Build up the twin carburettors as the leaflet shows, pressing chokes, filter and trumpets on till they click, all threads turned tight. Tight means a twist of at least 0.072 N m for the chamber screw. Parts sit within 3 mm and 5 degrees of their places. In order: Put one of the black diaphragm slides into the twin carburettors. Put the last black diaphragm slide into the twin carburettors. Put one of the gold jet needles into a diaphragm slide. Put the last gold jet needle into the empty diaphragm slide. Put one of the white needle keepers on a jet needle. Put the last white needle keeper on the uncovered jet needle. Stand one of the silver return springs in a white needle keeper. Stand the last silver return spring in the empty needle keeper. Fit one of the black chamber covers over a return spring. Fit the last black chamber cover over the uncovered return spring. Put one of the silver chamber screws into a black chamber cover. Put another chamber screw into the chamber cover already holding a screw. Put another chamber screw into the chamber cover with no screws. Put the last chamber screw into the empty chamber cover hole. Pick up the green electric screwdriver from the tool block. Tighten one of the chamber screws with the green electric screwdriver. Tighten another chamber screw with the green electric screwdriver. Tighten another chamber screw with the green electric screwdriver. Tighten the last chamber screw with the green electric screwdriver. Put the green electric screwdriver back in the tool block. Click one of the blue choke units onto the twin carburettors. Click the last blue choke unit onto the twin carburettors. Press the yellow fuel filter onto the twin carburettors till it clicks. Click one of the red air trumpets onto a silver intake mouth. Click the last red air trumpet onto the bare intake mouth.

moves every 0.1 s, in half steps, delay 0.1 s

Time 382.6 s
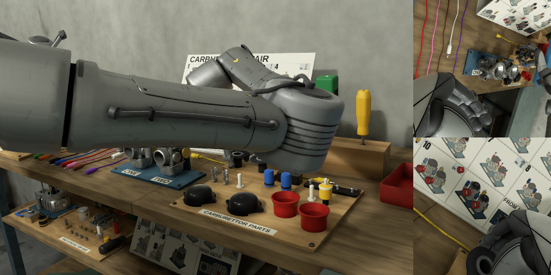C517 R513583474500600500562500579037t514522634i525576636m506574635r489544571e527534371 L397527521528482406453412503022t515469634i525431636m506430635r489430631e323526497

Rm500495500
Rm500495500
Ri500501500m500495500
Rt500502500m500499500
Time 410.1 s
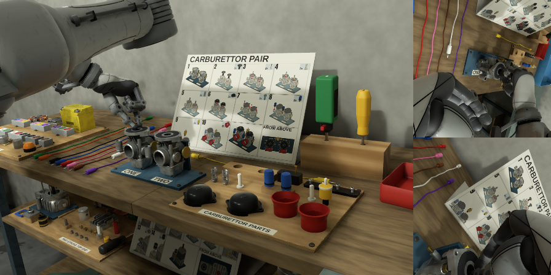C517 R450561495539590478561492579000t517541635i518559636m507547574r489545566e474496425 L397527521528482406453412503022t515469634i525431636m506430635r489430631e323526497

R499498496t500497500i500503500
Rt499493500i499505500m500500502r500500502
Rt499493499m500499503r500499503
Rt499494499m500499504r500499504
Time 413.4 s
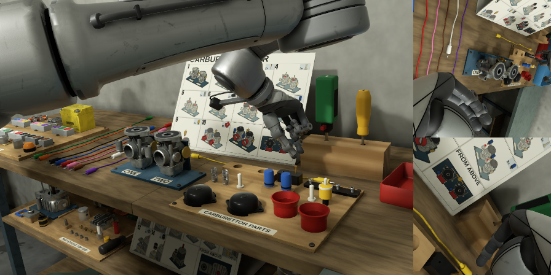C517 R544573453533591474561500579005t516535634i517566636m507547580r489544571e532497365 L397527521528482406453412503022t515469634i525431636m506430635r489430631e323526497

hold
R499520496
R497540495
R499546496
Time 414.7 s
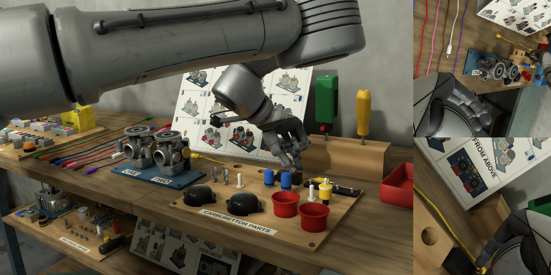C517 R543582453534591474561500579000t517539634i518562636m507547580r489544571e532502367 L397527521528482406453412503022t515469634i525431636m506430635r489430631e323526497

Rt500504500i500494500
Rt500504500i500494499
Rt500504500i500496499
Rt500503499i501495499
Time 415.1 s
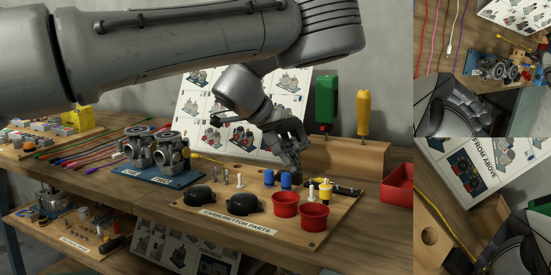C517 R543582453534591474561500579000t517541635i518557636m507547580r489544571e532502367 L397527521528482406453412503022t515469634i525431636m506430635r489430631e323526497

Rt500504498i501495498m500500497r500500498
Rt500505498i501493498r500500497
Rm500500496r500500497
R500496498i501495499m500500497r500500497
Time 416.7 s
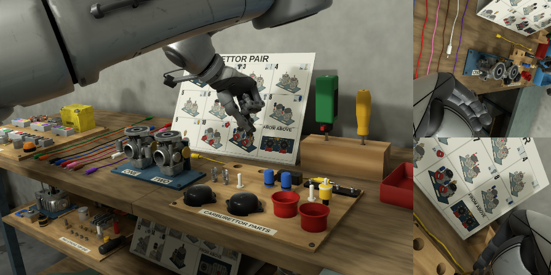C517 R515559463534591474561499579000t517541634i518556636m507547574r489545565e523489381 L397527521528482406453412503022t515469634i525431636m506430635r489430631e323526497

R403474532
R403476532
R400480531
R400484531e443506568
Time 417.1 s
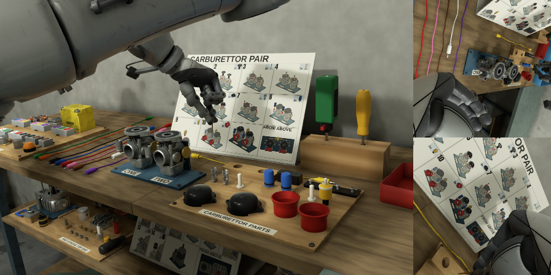C517 R494554471534591474561500579000t517541634i518556636m507547574r489545565e513486395 L397527521528482406453412503022t515469634i525431636m506430635r489430631e323526497

R402490530
R408498529499500502500
R427504522
R452508514
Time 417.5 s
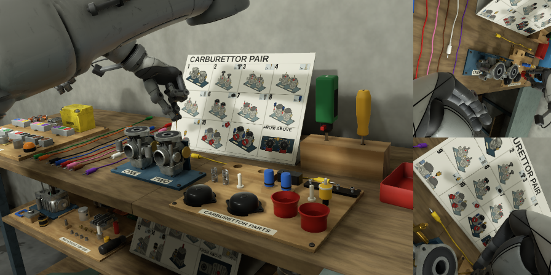C517 R475553478533591473562501579000t517541634i518556636m507547574r489545565e501488408 L397527521528482406453412503022t515469634i525431636m506430635r489430631e323526497

R476506504
R494500499502500500500
hold
hold
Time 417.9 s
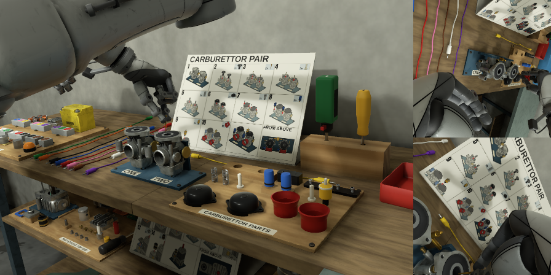C517 R472554479533591474562500579000t517541634i518556636m507547574r489545565e498488410 L397527521528482406453412503022t515469634i525431636m506430635r489430631e323526497

R500502498502500491500
R497506497502500485500
R497516497502500485500
R500524498501500489500
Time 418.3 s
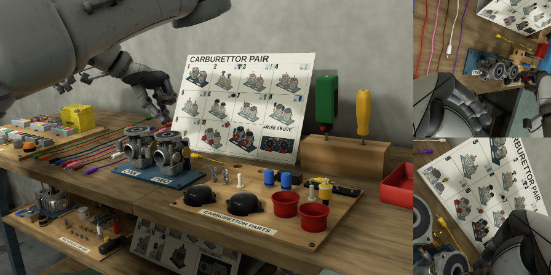C517 R472555479539588475561495579000t517541634i518556636m507547574r489545565e496488411 L397527521528482406453412503022t515469634i525431636m506430635r489430631e323526497

R499526496501500494500
R501524496
R501514496
hold
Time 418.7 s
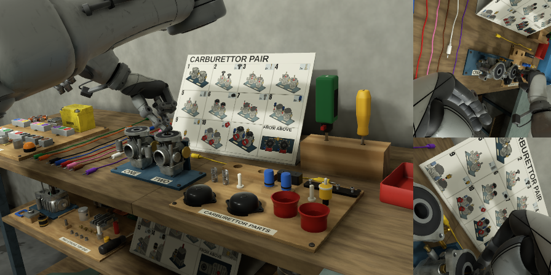C517 R472561479543587475561492579000t517541634i518556636m507547574r489545565e494490413 L397527521528482406453412503022t515469634i525431636m506430635r489430631e323526497

hold
R500500498t501504499i500497499
R500502498t500501500i500499500
Rt500499500i500501500
hold
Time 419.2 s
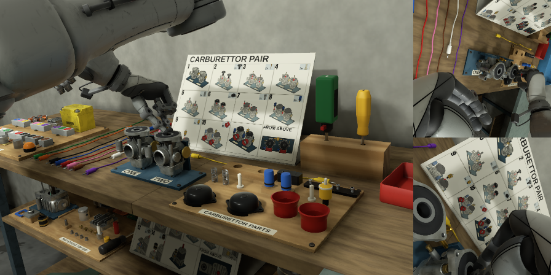C517 R472561479543587475561492579000t517540635i518557636m507547574r489545565e494491413 L397527521528482406453412503022t515469634i525431636m506430635r489430631e323526497

Rt500499500i500501500
Rt500499500i500501500
Rt500496500i500503500
Rt499492500i499508500m500500502r500500502
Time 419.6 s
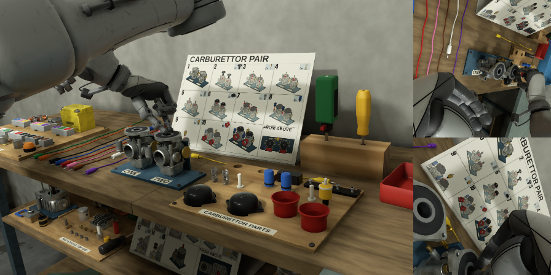C517 R472561479543587475561492579000t517540634i518558636m507547574r489545565e494491413 L397527521528482406453412503022t515469634i525431636m506430635r489430631e323526497

Rt499491500m500500504r500499504
Rt499492500i499505500m500500502r500499504
Rm500500502r500499503
Rm500500502r500500502
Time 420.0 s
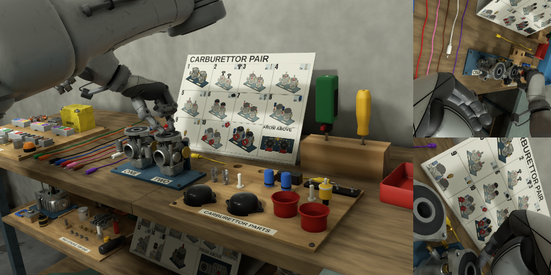C517 R472562479543587475561492579009t515531634i517565636m507547577r489544569e494491413 L397527521528482406453412503022t515469634i525431636m506430635r489430631e323526497

hold
Rm500500502r500500501
Rt500501500
hold
Rt500502500
hold
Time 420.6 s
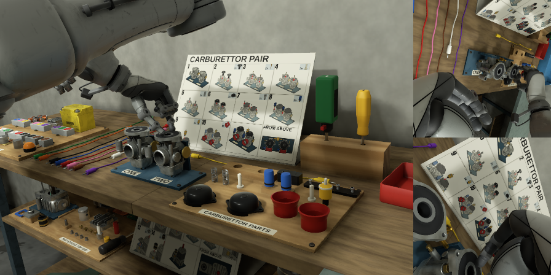C517 R472561479543587475561492579009t515531634i517566636m507547580r489543571e494491413 L397527521528482406453412503022t515469634i525431636m506430635r489430631e323526497

Rt500502500
hold
Rt500502500
R503496495t500498500i500503499
R510478491502500501500i499503499
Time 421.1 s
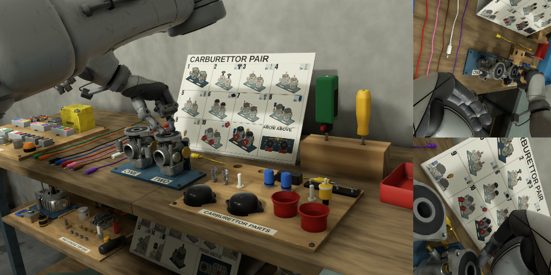C517 R472561479543587475561492579007t516533634i517566636m507547580r489543571e494491413 L397527521528482406453412503022t515469634i525431636m506430635r489430631e323526497

R522462482504500507500i499502500
R551470465508498515500t500501500
R578488448512498522500e597506416
R594506438515500527500e608522395
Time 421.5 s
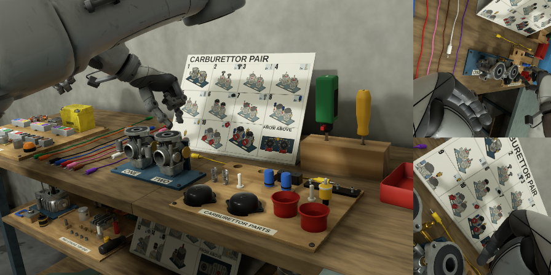C517 R481556473534592481561494579010t515532634i516568636m507547580r489543571e508488401 L397527521528482406453412503022t515469634i525431636m506430635r489430631e323526497

R596516437515500529500t500501500e601528384
R590528441515500527500
R585538444515498527500
R582542447514498525500
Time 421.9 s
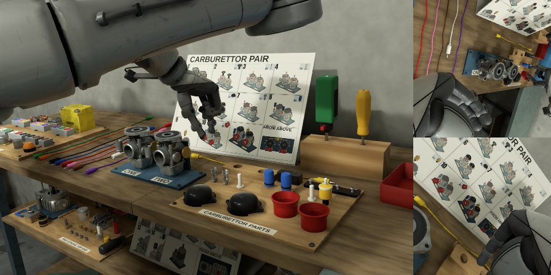C517 R500563460515599492561497579009t516533634i516568636m507547580r489543571e528494375 L397527521528482406453412503022t515469634i525431636m506430635r489430631e323526497

R576540450514500523500
R560534460511500520500
R540522472507500513500
R519510485503500505500
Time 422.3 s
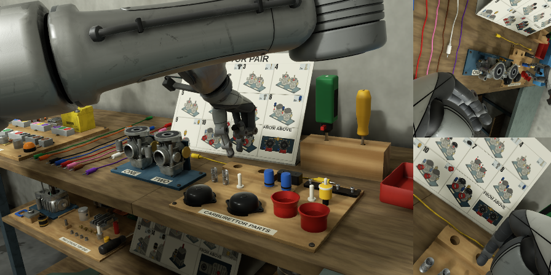C517 R513570452501600500561499579009t516533634i516568636m507547580r489543571e535500356 L398527521528482406453412503022t515469634i525431636m506430635r489430631e323526497

hold
hold
hold
R500518498500500502500
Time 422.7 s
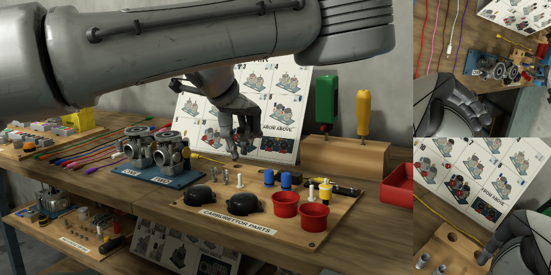C517 R513571452500600500561500579009t516533634i516568636m507547580r489543571e535500354 L397527521528482406453412503022t515469634i525431636m506430635r489430631e323526497

R498536499
R498548499
R498548499500502500500
R499540496
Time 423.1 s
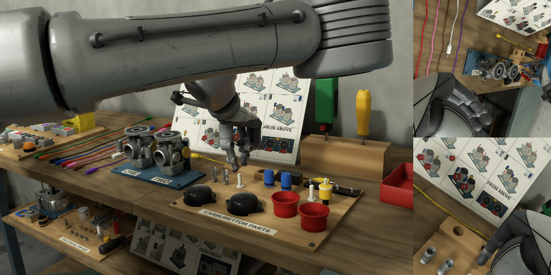C517 R513580452499600500562500579009t516533634i516568636m507547580r489543571e535506356 L397527521528482406453412503022t515469634i525431636m506430635r489430631e323526497

R499528496500500500500
R499514496
hold
hold
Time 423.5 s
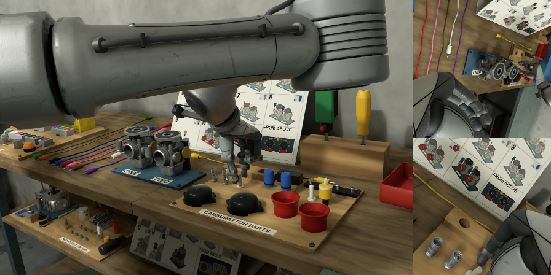C517 R513584452499600500562501579009t516533634i516568636m507547580r489543571e535508356 L397527521528482406453412503022t515469634i525431636m506430635r489430631e323526497

Rt500501500i500497500
Rt501504500i501494500
Ri501494500
Rt501504500i501494500
Rt501504500i501494500
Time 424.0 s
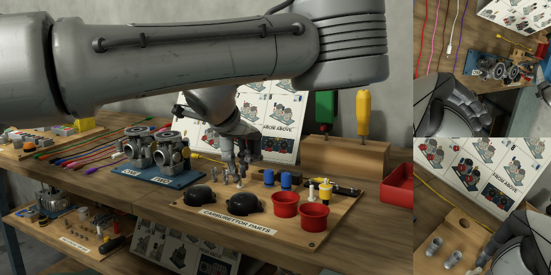C517 R513584452499600500562501579002t516537634i517562636m507547580r489543571e535508356 L397527521528482406453412503022t515469634i525431636m506430635r489430631e323526497

Ri501494499
Rt500499500i500497499
Rt500504499i500495498m500500499r500500499
Rm500500497r500500497
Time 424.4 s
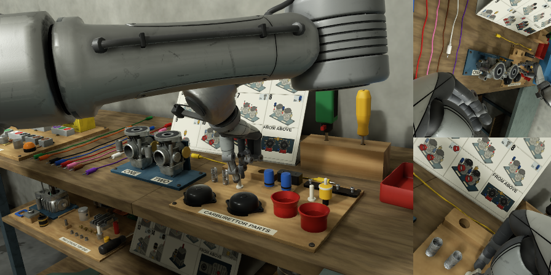C517 R513584452499600500562501579000t516537634i518559636m507547580r489543571e535508356 L397527521528482406453412503022t515469634i525431636m506430635r489430631e323526497

Rt501506499m500500496
Rr500500497
Rm500500497r500501497
Rt500504499i501495499
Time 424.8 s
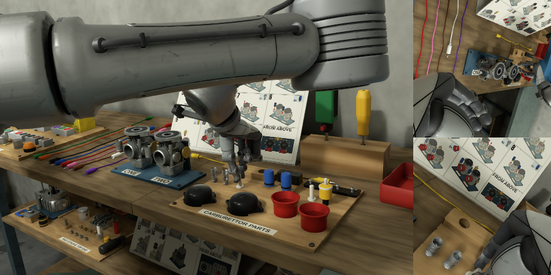C517 R513584452499600500562501579000t516538635i517559636m507547576r489544567e535508356 L397527521528482406453412503022t515469634i525431636m506430635r489430631e323526497

R500496498
R500478498
R498454499
R483434508
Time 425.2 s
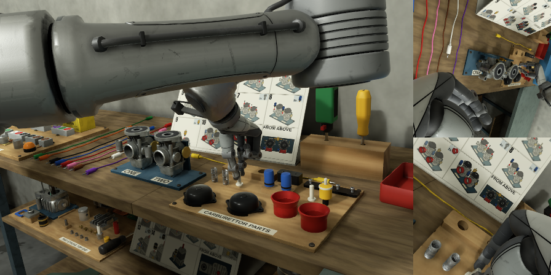C517 R512579452499600500562500579000t516538635i518559636m507547575r489545566e535505356 L397527521528482406453412503022t515469634i525431636m506430635r489430631e323526497

R466424521
R447426534
R432434543
R426440549
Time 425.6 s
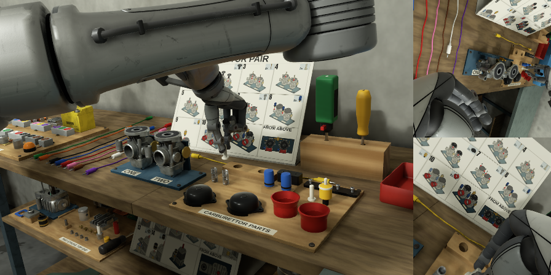C517 R502564459499600500562500579000t516538635i518559636m507547575r489545566e532498365 L397527521528482406453412503022t515469634i525431636m506430635r489430631e323526497

R422446550
R418458551
R414470554
R413484556
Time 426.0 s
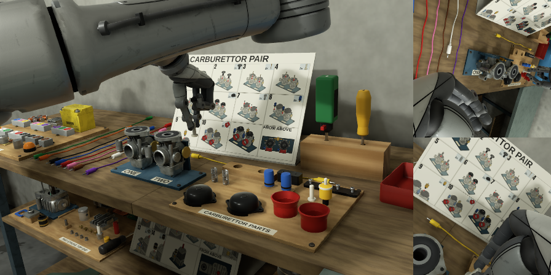C517 R485555471499600499562501579000t516538635i518559636m507547575r489545566e523494383 L397527521528482406453412503022t515469634i525431636m506430635r489430631e323526497

R411492557
R411498557501500498500
R413498556
R413498555
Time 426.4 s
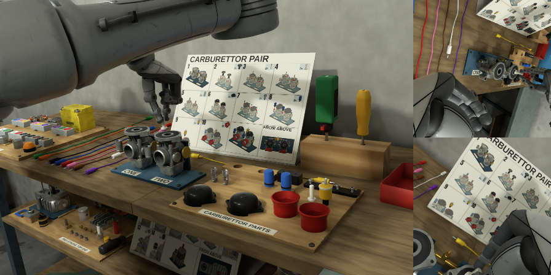C517 R466555485500600499562500579000t516538635i518559636m507547575r489545566e509494401 L397527521528482406453412503022t515469634i525431636m506430635r489430631e323526497

R418498551
R434502541
R455506528
R478504512
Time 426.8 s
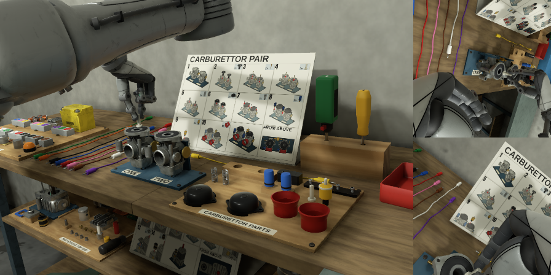C517 R451555495501600499562500579000t516538635i518559636m507547575r489545566e497494412 L397527521528482406453412503022t515469634i525431636m506430635r489430631e323526497

R494500501
hold
hold
R501508498504498499500
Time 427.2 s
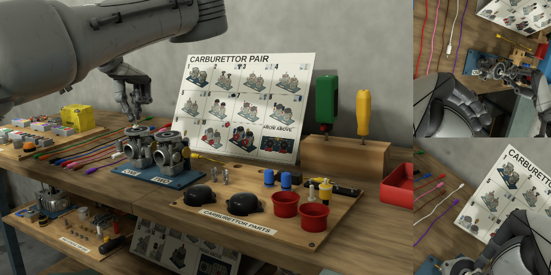C517 R450556495500600500562500579000t516538635i518559636m507547575r489545566e496494413 L397527521528482406453412503022t515469634i525431636m506430635r489430631e323526497

R501518498506498499500
R501524498504500499500
R501522498
R501512498
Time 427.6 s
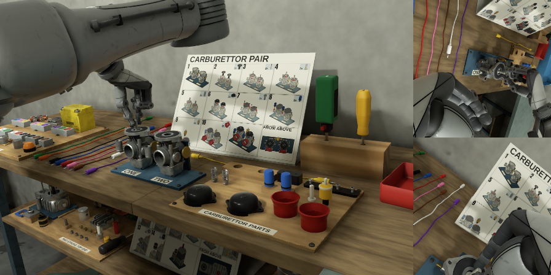C517 R450560496501600502561497579000t516538635i518559636m507547575r489545566e496496413 L397527521528482406453412503022t515469634i525431636m506430635r489430631e323526497

hold
R501498496
hold
Ri500497499m500500499
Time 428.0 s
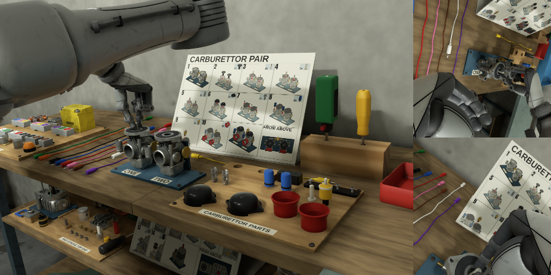C517 R451561495501600502561497579000t516538635i518559636m507547575r489545566e496497413 L397527521528482406453412503022t515469634i525431636m506430635r489430631e323526497

R500500498t500501500i500499500m500500499
Rt500499500i500501500m500500501
Rm500500501
Rt500499500i500501500
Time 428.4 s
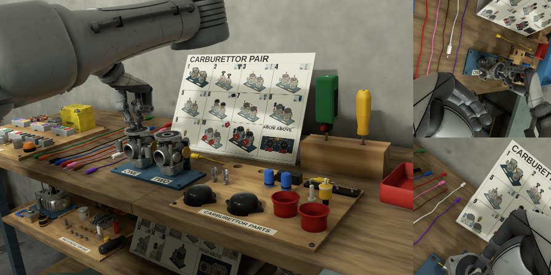C517 R450561496501600502561497579001t516537635i518560636m507547575r489545566e496497413 L397527521528482406453412503022t515469634i525431636m506430635r489430631e323526497

Rt500499500i500501500
Rt500497500i500503500
Rt499494499i499507499m500500501r500500502
Rt499496499m500500503r500499503
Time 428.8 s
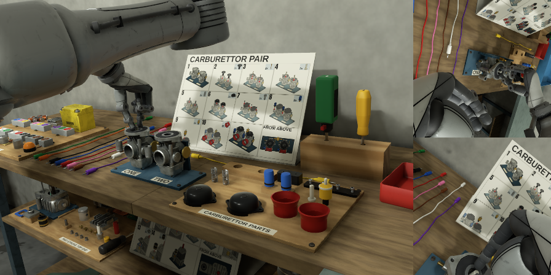C517 R450561496501600502561497579005t516534634i517563636m507547575r489545566e496497413 L397527521528482406453412503022t515469634i525431636m506430635r489430631e323526497

Rt500499500m500499504r500499504
Rt500502500r500499503
R503496495t500501500i500501500m499500502r500500502
R508480492
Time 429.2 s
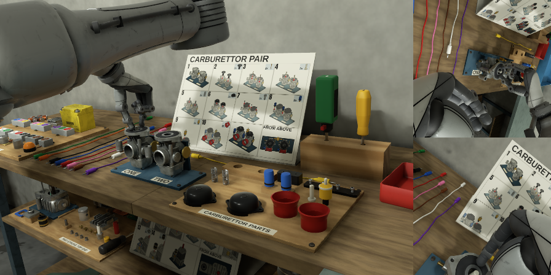C517 R451561495501600502561497579007t516533634i517567635m507547579r489543570e496497413 L397527521528482406453412503022t515469634i525431636m506430635r489430631e323526497

R520464483r500500501
R547468464m500500501
R574486449
R588496439e572506435
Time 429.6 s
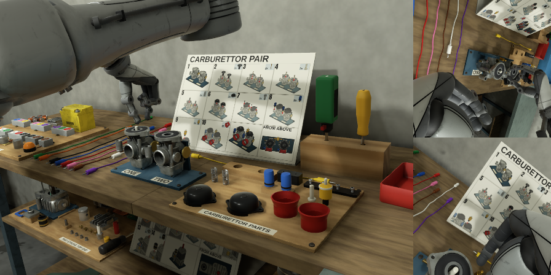C517 R460556489501600503561497579008t516533634i517568635m507547580r489543571e505494405 L397527521528482406453412503022t515469634i525431636m506430635r489430631e323526497

R590498439
R588500439498500500500
R586498440
R588502437
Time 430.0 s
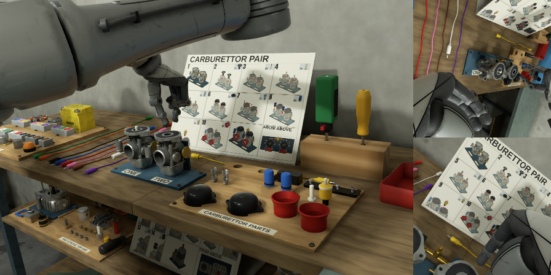C517 R479556476501600503561497579008t516533634i517568635m507547580r489543571e520494388 L397527521528482406453412503022t515469634i525431636m506430635r489430631e323526497

R588504439
R590510439498500500500
R588512439
R586516440
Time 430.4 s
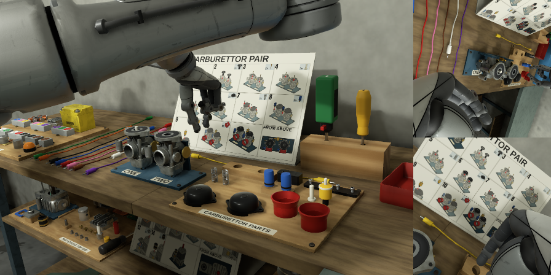C517 R498558463501600502561498579008t516533634i517568635m507547580r489543571e530494369 L397527521528482406453412503022t515469634i525431636m506430635r489430631e323526497

R586518440
R586520440499502502500
R586522440
R586522440
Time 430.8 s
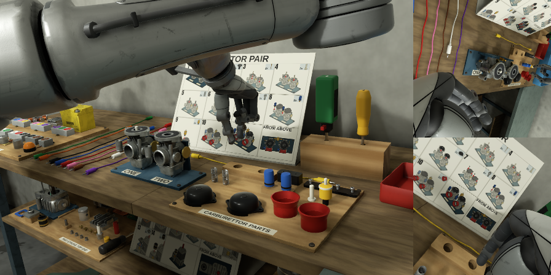C517 R516563450500600501562499579008t516533634i517568635m507547580r489543571e535496350 L397527521528482406453412503022t515469634i525431636m506430635r489430631e323526497

R588522439
R587520442
R585520442498500500500
R579520445
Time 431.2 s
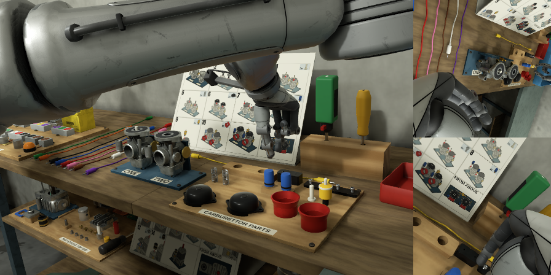C517 R533567439500600501562499579008t516533634i517568635m507547580r489543571e537497337 L397527521528482406453412503022t515469634i525431636m506430635r489430631e323526497

R568518450
R551512463
R530506478
R514500488
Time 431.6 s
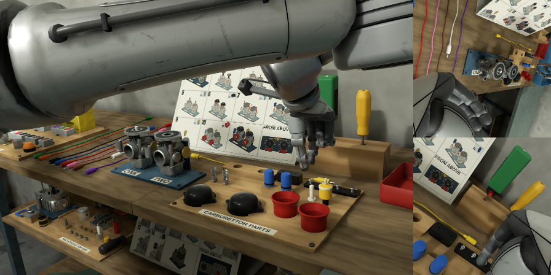C517 R547571430500600500562500579008t516533634i517568635m507547580r489543571e536498325 L398527521528482406453412503022t515469634i525431636m506430635r489430631e323526497

hold
hold
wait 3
R498500500
R496500501
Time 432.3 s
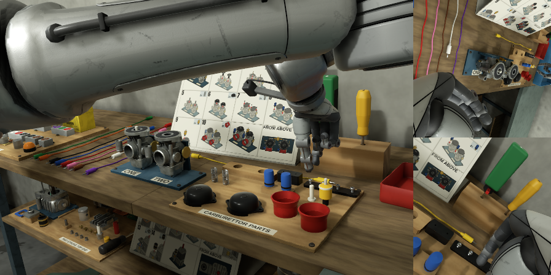C517 R547571429500600500562500579008t516533634i517568635m507547580r489543571e536498324 L398527521528482406453412503022t515469634i525431636m506430635r489430631e323526497

hold
hold
hold
R500516500
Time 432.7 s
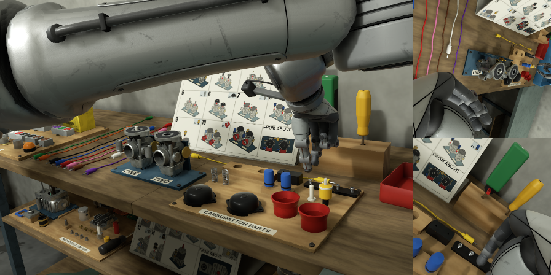C517 R547571430500600500562500579008t516533634i517568635m507547580r489543571e536498325 L398527521528482406453412503022t515469634i525431636m506430635r489430631e323526497

R502536501
R502548501
R502546500
R500538500
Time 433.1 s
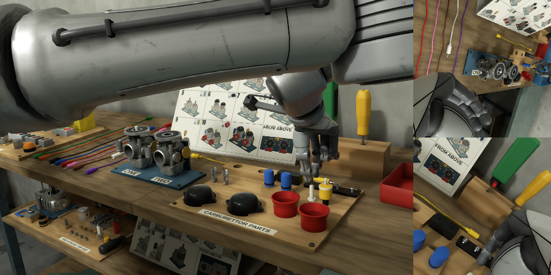C517 R547580431499600500562500579008t516533634i517568635m507547580r489543571e537502327 L398527521528482406453412503022t515469634i525431636m506430635r489430631e323526497

R500528498
R499514496
hold
hold
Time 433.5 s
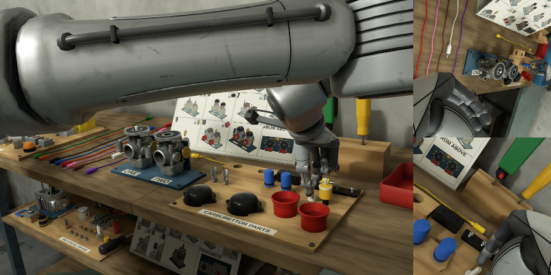C517 R547584430500600500562500579008t516533634i517568635m507547580r489543571e537504327 L397527521528482406453412503022t515469634i525431636m506430635r489430631e323526497

hold
R498498500t500503500i500497500
Rt501504500i500495500
hold
Rt500504500i500495500
